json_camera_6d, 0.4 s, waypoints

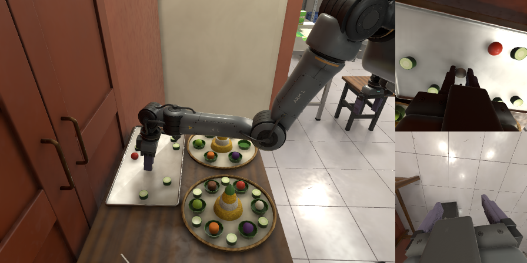R 817 -105 1264, 0 83 55, 97 -13 20, 94. L -178 119 948, -15 82 55, 1 -56 83, 28. Base. Camera 1462, 0 -83 -55
{"right": {"position": [0.817, -0.105, 1.264], "rotation": [-0.237, -0.537, 0.810, 0.972, -0.130, 0.197], "gripper": 0.094}, "left": {"position": [-0.178, 0.119, 0.948], "rotation": [-0.988, -0.133, -0.073, 0.014, -0.556, 0.831], "gripper": 0.028}, "base": [0.000, 0.000, 0.000]}

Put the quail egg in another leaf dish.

{"right": {"position": [0.817, -0.105, 1.264], "rotation": [-0.237, -0.537, 0.810, 0.972, -0.130, 0.197], "gripper": 0.094}, "left": {"position": [-0.127, 0.089, 0.940], "rotation": [-0.989, -0.129, -0.074, 0.010, -0.555, 0.832], "gripper": 0.026}, "base": [0.000, 0.000, 0.000]}
